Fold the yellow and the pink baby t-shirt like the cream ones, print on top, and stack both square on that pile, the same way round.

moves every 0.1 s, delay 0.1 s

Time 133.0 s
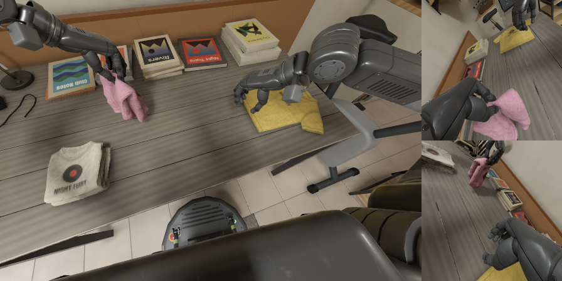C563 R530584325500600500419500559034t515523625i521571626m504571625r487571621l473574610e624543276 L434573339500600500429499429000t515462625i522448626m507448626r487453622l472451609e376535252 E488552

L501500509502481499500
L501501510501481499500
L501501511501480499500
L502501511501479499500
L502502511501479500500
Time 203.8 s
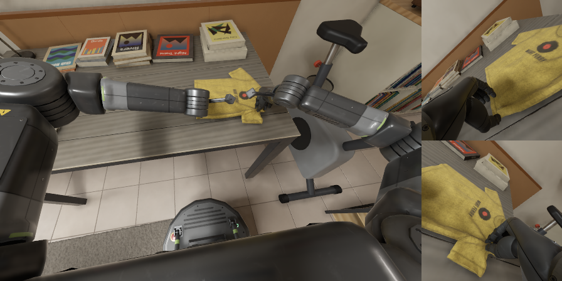C561 R551616353500600504504496600000t516543625i522554627m503549626r487547622l472549610e611567281 L488615351499599512514512402041t514482624i522425627m502426626r487429622l472424609e414547298 E491552

L501502500495500499500i500500499r500497500
L501502500495500499500t500499500
L500502501495500500500i499501500
L499503500495500500500
L498503500497500499500
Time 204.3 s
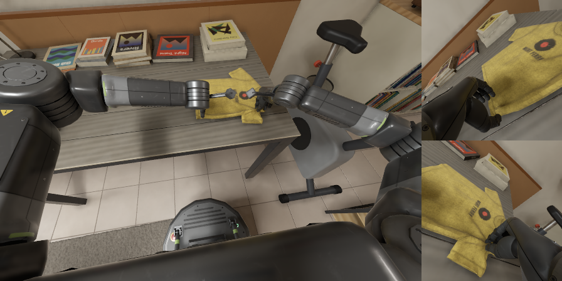C561 R551616353500600504504496600000t516543625i522554627m503549626r487547622l472549610e611567281 L489616351499600502514502401041t515481624i521425626m504425625r487425621l472423609e415548298 E491552

L498504499
L498506499500500500500
L498508499
L498510499
L498510499
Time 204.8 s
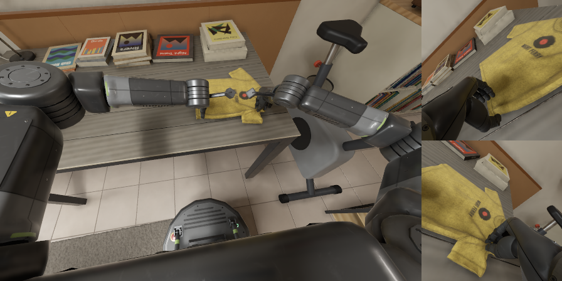C561 R551616353500600504504496600000t516543625i522554627m503549626r487547622l472549610e611567281 L489618351500600500514500401041t515481624i521426626m504425625r487425621l472423609e415550298 E491552

L499509499
L499506500500500500500
L498504499
L498503499i500500499
hold
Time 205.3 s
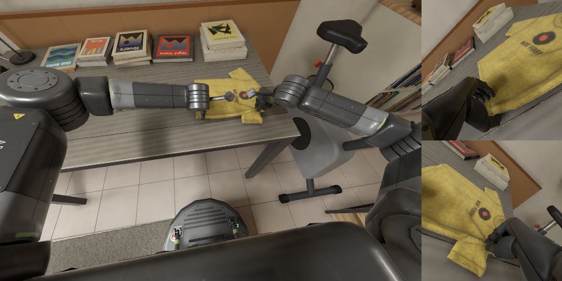C561 R551616353500600504504496600000t516543625i522554627m503549626r487547622l472549610e611567281 L489621351500600500514500401041t515481624i521426626m504425625r487425621l472423609e416551298 E491552

Lm500501500
hold
Lt500498500i500501500m500502500r500502500l500503500
Lt500496500i500504500m500505500r500505500l500506500
L498502500
Lt500496500i500504500m500504500r500505500l500505500
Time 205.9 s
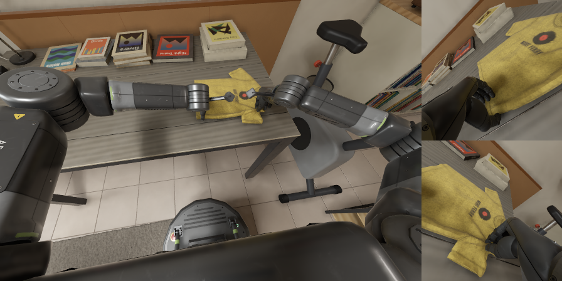C561 R551616354500600504504496600000t516543625i522554627m503549626r487547622l472549610e611567281 L489621352500600501514501401034t515478624i521429625m504430625r487429621l472428609e416551298 E491552

L499502500i500503500m500504500r500505500l500505500
Lt500497501i500503501m500504501l500505500
L499501500t500497500i500503500m500504500r500505500l500505500e522498505
L498502500t500496500i500504500m500505500r500505500l500505500e522498505
L498502500t500495500i500505500m500505500l500505500
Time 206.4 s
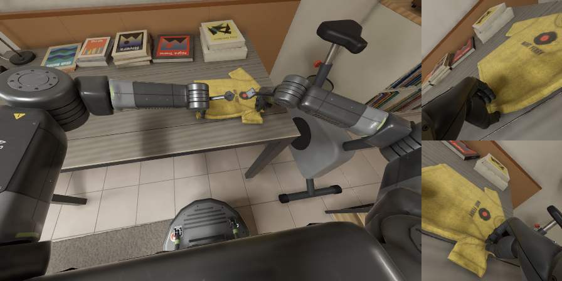C561 R551616354500600504504496600000t516543625i522554627m503549626r487547622l472549610e611567282 L489621352500600500514500401024t515474624i521434625m504435625r487436621l472436609e416551298 E491552

L498502500m500505500r500505500l500505500
L498502500t500496500i500504500m500505500r500505500l500505500
L498502501t500496500i500505500m500505500r500505500l500505500
Lt500495500i500505500m500505500r500505500l500505500
L499502500t500495500i500504500m500505500r500505500l501505500
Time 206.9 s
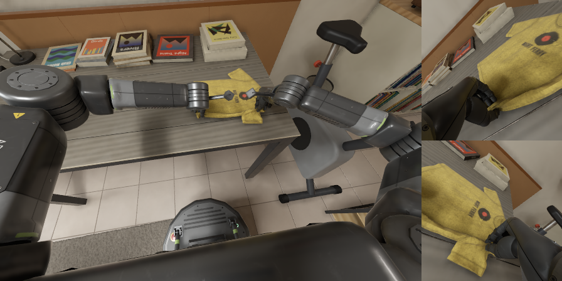C561 R551616354500600504504496600000t516543625i522554627m503549626r487547622l472549610e611567282 L489621353500600500514500401011t515467624i521441625m504443625r487444622l472443609e416551298 E491552

L499502500t500495500i500505500m500505500r500505500l501505500
Lt500495500i500505500m500505500r500505500l500505500
Lt500494500i500505500m500505500r500505500l500505500
Lt500494500i500505500m500505500r500505500
Lt499492499i500506499m500506499
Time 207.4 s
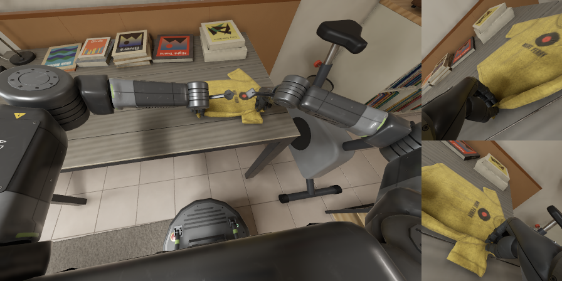C561 R551616354500600504504496600000t516543625i522554627m503549626r487547622l472549610e611567282 L489621354500600500514500401002t516464626i521446626m504449626r487451622l472451609e416551299 E491552

Lt499496498i500507498m500505499
Lt501481494i499509497m501505498
Lt503467486i498516493m502508495
Lt505457478i498521489m502511493
hold
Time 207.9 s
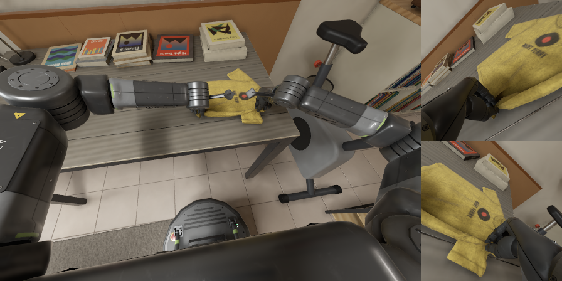C561 R551616354500600504504496600000t516543625i522554627m503549626r487547622l472549610e611567282 L489621353500600500514500401000t514463626i517447626m505450626r487453622l472451609e416551299 E491552

Li502522490
hold
Lm501511494
hold
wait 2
R498497500501500499500 L498498498
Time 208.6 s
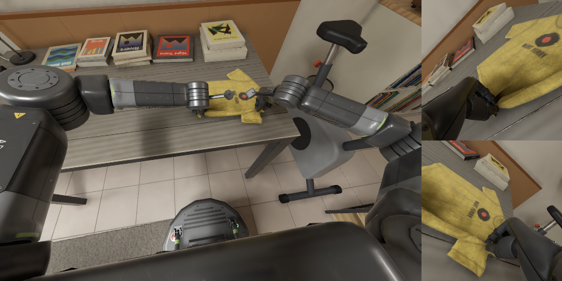C561 R551616354500600504504496600000t516543625i522554627m503549626r487547622l472549610e611567282 L489621354500600500514500401000t517462625i521447626m505451625r487453622l472451609e416551299 E491552

R498493501 L498492498501500500500
R497487502502499500500 L498484497502500500500
R497483501502499500500 L498478496503500500500
R496479500503499500500 L497475495504500500500
R495476500504498500500e512486488 L496472495504500501500e516482503
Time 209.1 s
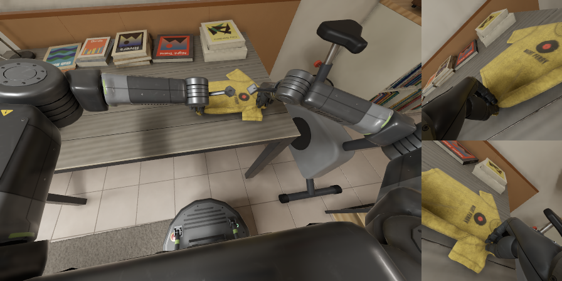C561 R551610354500600507503493600000t516543625i522554627m503549626r487547622l472549610e611566282 L489615352500600503514503401000t517461625i521446627m505451625r487453622l472451609e415548298 E491552

R495474500504498500500 L496471495504500501500e516480503
R495473498504498500500 L495471494504500501500e516481503
R494474497504498500500 L494472493505500501500e513483502
R493472497504498500500 L493472494505500501500e514483502
R492474497504498500500 L494473494505500500500
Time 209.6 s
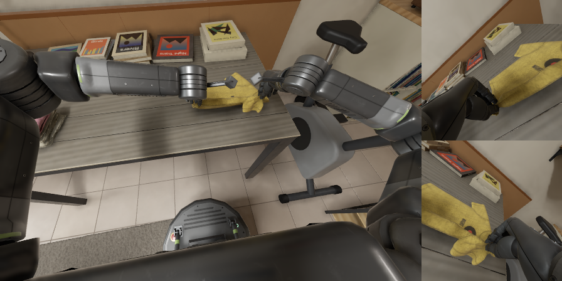C561 R549595355500599515500485599000t516543625i522554627m503549626r487547622l472549610e611561283 L487599350498599512513512402000t517461625i521446627m505451625r487453622l472451609e410537296 E491552

R492476497503498500500 L494477494504500500500
R493482497503498500500 L495483495503500501500
R494486498 L496488496502500501500
R496493498 L497493498
R497498499 L497498499501500500500
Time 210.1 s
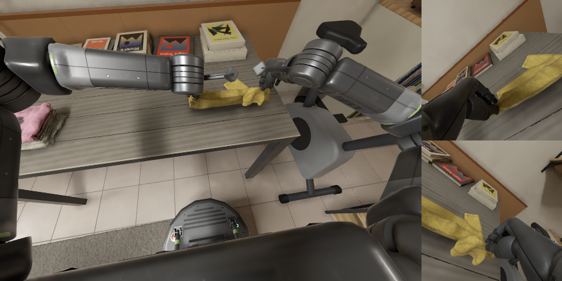C561 R547586354499598519497481598000t516543625i522554627m503549626r487547622l472549610e611559284 L485590348497599517513517402000t517461625i521446627m505451625r487453622l472451609e408533295 E491552

hold
L498501499
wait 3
R496496498501499500500 L497496498501500500500
R495490496502499500500 L495490496502500500500
R492482494503499500500 L493482493504500500500
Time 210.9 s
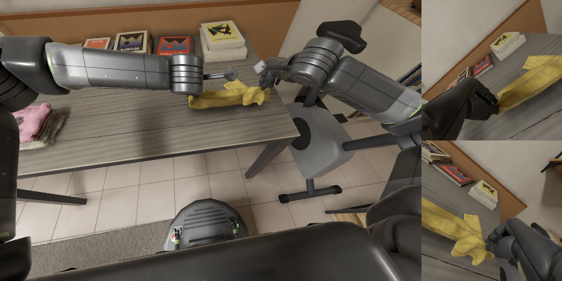C561 R546586354499598519497481598000t516543625i522554627m503549626r487547622l472549610e611559284 L485589348497598518513518403000t517461625i521446627m505451625r487453622l472451609e408533294 E491552

R490477492504499500500 L491477491505500500500e514482501
R487472491505498500500 L489473489506500501500t503461479
R487470490505498500500 L487470488506500501500
R486469489505498500500 L487469487506500501500
R485470488505498500500 L486470487506500501500
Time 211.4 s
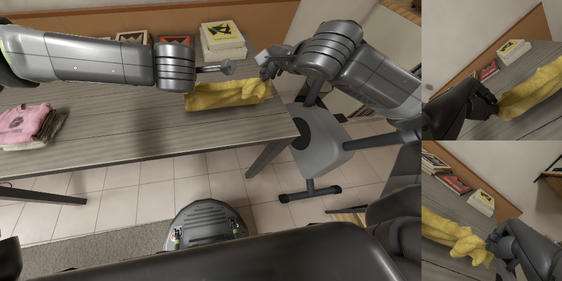C561 R542572350498596528495472596000t516543625i522554627m503549626r487547622l472549610e609555287 L481576344497596527513527405000t517461625i521446627m505451625r487453622l472451609e401524290 E491552

R484471488506497500500 L486471486506500501500i498524489
R484472488506497500500e512489486 L486471485506500501500e511478496
R484472487506498501500 L485471485506500501500
R483471486506498501500 L484471484506500501500
R483473485506497501500 L483473483506500501500
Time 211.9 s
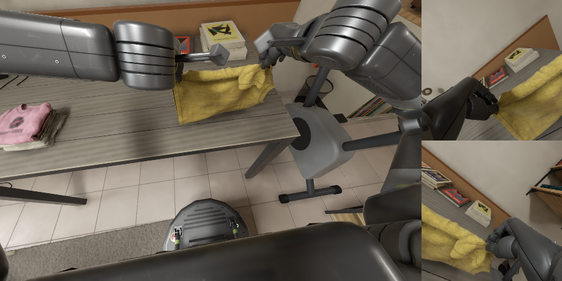C561 R536557345496593538491462592000t516543625i522554627m503549626r487547622l472549610e605550292 L474561337495593537513538408000t517461625i521446627m505451625r487453622l472451609e394517283 E491552

R482473485506497501500 L483473483506500501500
R482474485505497501500 L483474483506500501500
R482474485505498501500 L483474483505500501500e510480495
R483476484504499500500 L484476483504500501500e510479495
R485479485503500500500 L486479485504500500500
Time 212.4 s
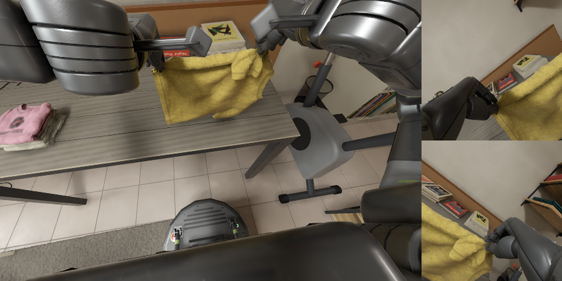C561 R528543337493588547488453587000t516543625i522554627m503549626r487547622l472549610e598543298 L467547329494588546512547412000t517460625i521445627m505451625r487453622l472451609e387512274 E491552

R487484488502500500500 L488484488503499500500
R490489491502500501500 L491489491502500500500
R494494495 L494494495
hold
hold
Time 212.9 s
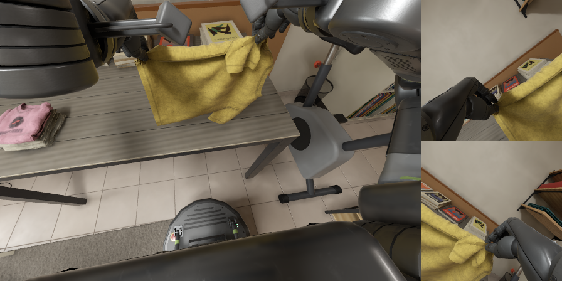C561 R524536333493586550488450586000t516543625i522554627m503549626r487547622l472549610e594539301 L463540325493587550512550414000t517460625i521445627m505451625r487453622l472451609e384510270 E491552

hold
hold
hold
hold
hold
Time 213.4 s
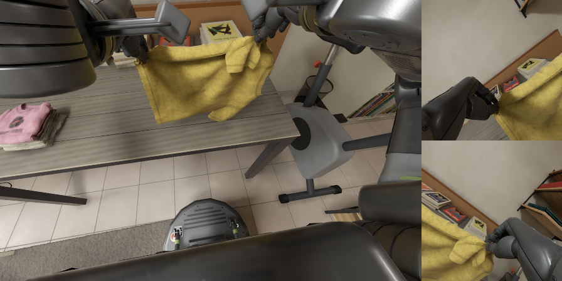C561 R524536333493586550488450586000t516543625i522554627m503549626r487547622l472549610e594539301 L463540325493587550512550414000t517460625i521445627m505451625r487453622l472451609e384510270 E491552

hold
hold
hold
hold
hold
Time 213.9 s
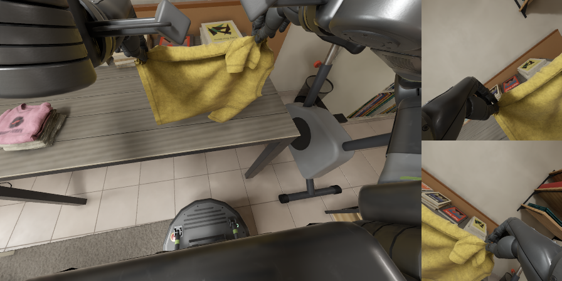C561 R524536333493586550488450586000t516543625i522554627m503549626r487547622l472549610e594539301 L463540325493587550512550414000t517460625i521445627m505451625r487453622l472451609e384510270 E491552

hold
hold
hold
hold
hold
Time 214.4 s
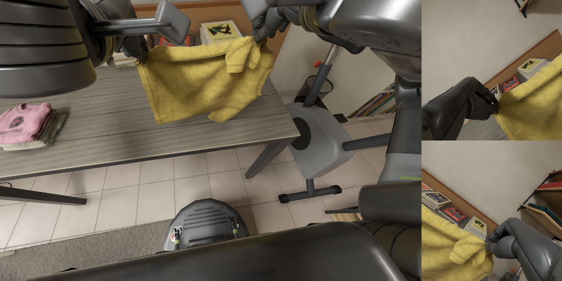C561 R524536333493586550488450586000t516543625i522554627m503549626r487547622l472549610e594539301 L463540325493587550512550414000t517460625i521445627m505451625r487453622l472451609e384510270 E491552

hold
R497502501 L497505502
R496504504 L497509505
R496507509499500500500 L496515509
R495509512 L496519512499500500500
R495512516498500500500 L495522515498500500500
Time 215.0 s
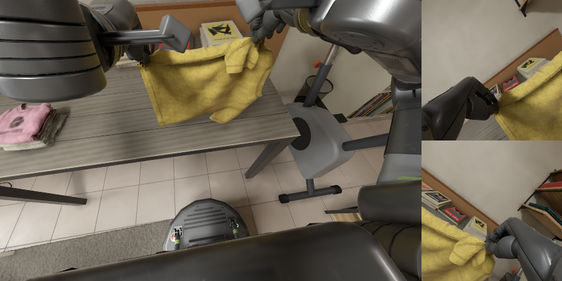C561 R524538336493587549488450586000t516543625i522554627m503549626r487547622l472549610e594540301 L463544327493587549512550414000t517460625i521445627m505451625r487453622l472451609e384512271 E491552

R495515518498500500500e525516482 L495523518498500500500e522501523
R495518520497500499500e525516482 L495522521498500499500e523502522
R495518522497500499500 L495521522497500499500e522504522
R494519523496500500500 L494520523496500499500e524504522
R494520523496500500500 L494520524496500499500
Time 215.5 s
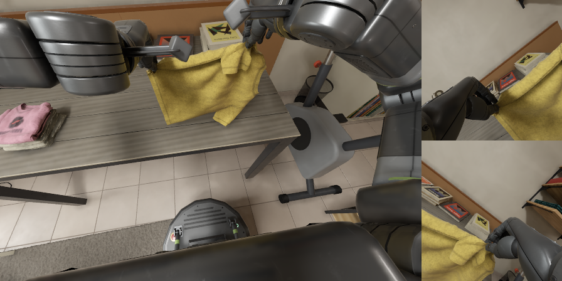C561 R522546347494589545488455588000t516543625i522554627m503549626r487547622l472549610e594546302 L461556338494589544512545411000t517460625i521445627m505451625r487453622l472451609e384519275 E491552

R495520522496500500500 L494520523497500499500
R495520523496500500500 L495520523497500499500
R495520523496500500500 L495520523496500500500
R495520523496500499500 L494520523496500500500
R495521523496500499500 L494520522496500499500
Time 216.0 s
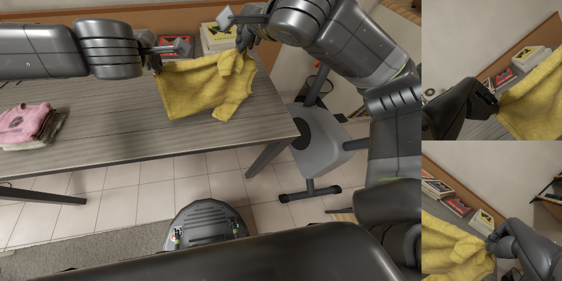C561 R521556357495592538488461591000t516543625i522554627m503549626r487547622l472549610e593550303 L460565349494592538513539409000t517460625i521445627m505451625r487453622l472451609e385524278 E491552

R494520523496500499500 L495520522496500499500e524503520
R495521522496500500500 L495520522496500499500
R495520522496500500500 L495520522496500499500
R495521522496500500500 L495521522496500499500
R495521522496500499500 L495521522496500499500
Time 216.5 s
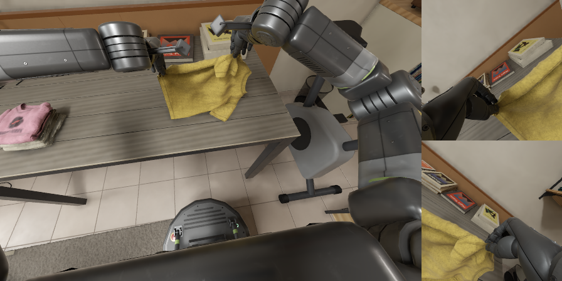C561 R519566369496595531487468594000t516543625i522554627m503549626r487547622l472549610e589554304 L458575360496595531513532406000t517460625i521446627m505451625r487453622l472451609e387529282 E491552

R495521522496500499500e508507494 L495521522496500499500
R495521522496500499500e507506495 L495521522497500499500
R496519520497500500500 L495520520497500499500
R496518517497500500500 L496518517497500500500
R496514513498500500500 L497514513498500500500
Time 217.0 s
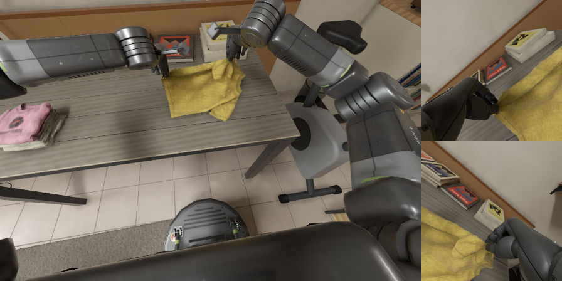C561 R517577380497597524487476596000t516543625i522554627m503549626r487547622l472549610e583558307 L457586372497597524513524404000t517460625i521446627m505451625r487453622l472451609e393536287 E491552

R497510509498500500500 L497510509499500500500
R498506505 L497506504
L498502501e520495511
R498501499
hold
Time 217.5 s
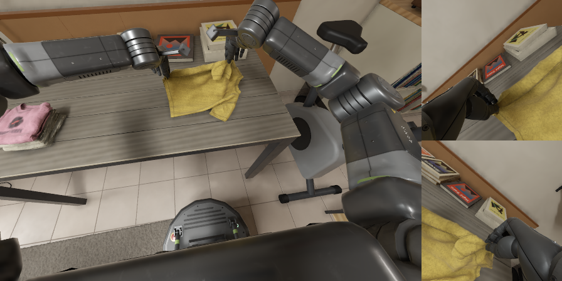C561 R517579383497597522487477597000t516544625i522554627m503549626r487547622l472549610e582558308 L456588375497597523513523404000t517460625i521446627m505451625r487453622l472451609e394536288 E491552

hold
hold
hold
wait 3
R498503502 L498503502499500500500
R498506505 L497506506
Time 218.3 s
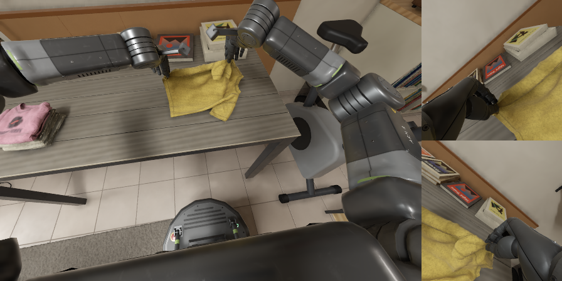C561 R517579383496597523487477596000t516544625i522554627m503549626r487547622l472549610e582558308 L456588375497597523513523404000t517460625i521446627m505451625r487453622l472451609e394536288 E491552

R497510510 L497510511
R497512513 L497512514
R496514515 L496514517
R496515516 L496514518500500499500
R496516517 L496515518499500499500
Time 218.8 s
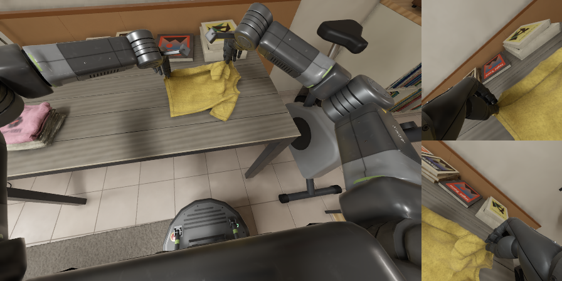C561 R516585390497597522487477597000t516544625i522554627m503549626r487547622l472549610e578561309 L455594383497598522513522403000t517460625i521446627m505451625r487453622l472451609e398540291 E491552

R496516517 L496515518
R497516518 L496515518
R496516518 L496515517
R496516517e500503499 L496514516e533507513
R495516517 L496515515
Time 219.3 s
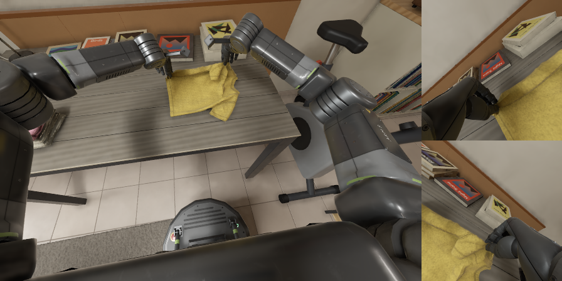C561 R515593399497597522487478597000t516544625i522554627m503549626r487547622l472549610e572563311 L454601392497598520514521403000t517460625i521446627m505451625r487453622l472451609e405546294 E491552

R496515517 L497514515
R496516517501500500500 L497515514
R497516517 L496514514
R496516517 L497514513
R496516517502500500500 L496514512
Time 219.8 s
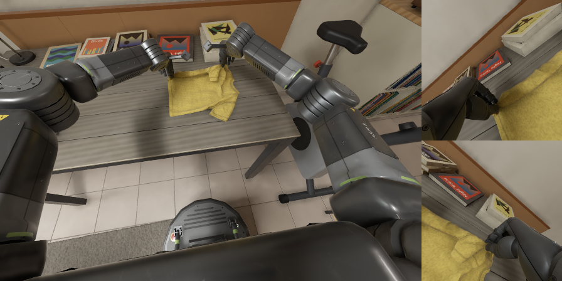C561 R513601408497597523487477596000t516544625i522554627m503549626r487547622l472549610e564565312 L452608400497598521513521403000t517460625i521446627m505451625r487453622l472451609e413552297 E491552

R496516517 L497513510
R497515515 L497512509
R496513513501500500500 L498511506
R497510510502500500500 L498509504
R498508507 L498507501
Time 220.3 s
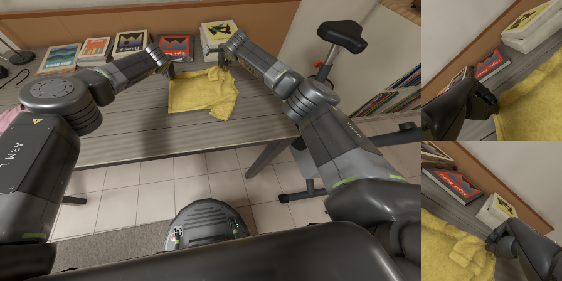C561 R512608416496597525487475596000t516543625i522554627m503549626r487547622l472549610e555566313 L452614405497598521513521403000t517460625i521446627m505451625r487453622l472451609e421557298 E491552

R498504503 L498504499
hold
hold
hold
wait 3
R500500497
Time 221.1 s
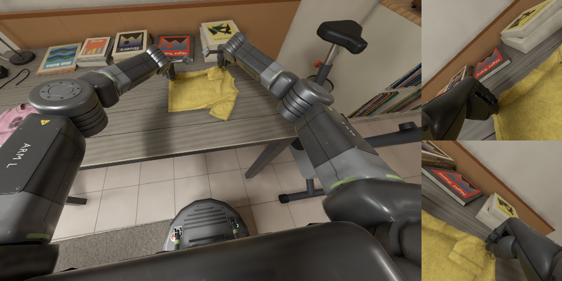C561 R512609418496597526487474596000t516543625i522554627m503549626r487547622l472549610e554567314 L452615406497598521514521403000t517460625i521446627m505451625r487453622l472451609e422558298 E491552

hold
hold
hold
R499498496498500500500 L499500497499500500500
R499495494496500499500 L499499496
R500492491494500499500 L499498495499500500500
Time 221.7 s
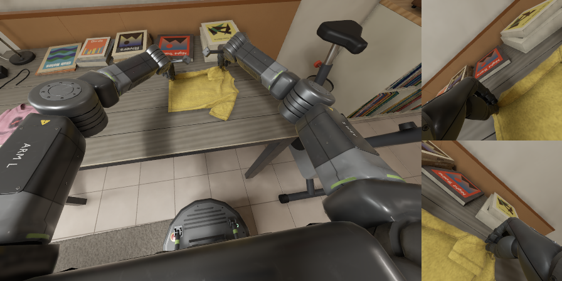C561 R512608417497597524487475596000t516543625i522554627m503549626r487547622l472549610e554566314 L452615406497598520514520403000t517460625i521446627m505451625r487453622l472451609e422558299 E491552

R500491488492500499500 L498497494499500500500
R500491486490500498500 L499498494498500500500
R501493484489500498500 L500498493498500500500
R501497482488499498500 L500500492497500499500
R502499482487499498500 L499500492497500499500
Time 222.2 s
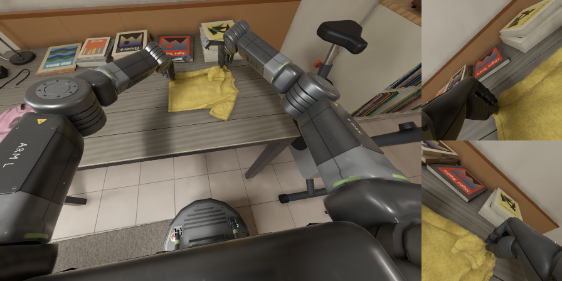C561 R513605411499600509487491599000t516544625i523554627m503549626r487547622l472549610e555562314 L452614404497598517514518403000t517460625i521446627m505451625r487453622l472451609e421556298 E491552

R501501482487500498500 L499501491497500499500
R501503482487500498500 L499501491497500500500
R501504483488500498500 L500503492
R501506485489500498500 L500504494498500500500
R501511488491500499500 L499507495498500499500
